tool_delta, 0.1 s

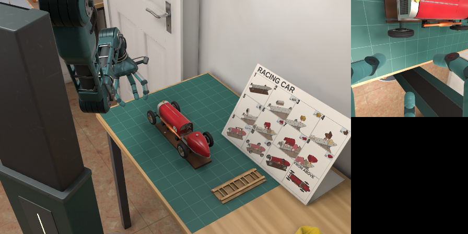R -165 847 1177, 28 85 -44, -3 -45 -89, 79, tips 0 -48 153, 42 24 152, -42 24 152. Base. Camera 997, -1 62 78, 100 2 0

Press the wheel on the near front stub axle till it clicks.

R504506488499500500501t500500500i501500500m499500500 B500500500
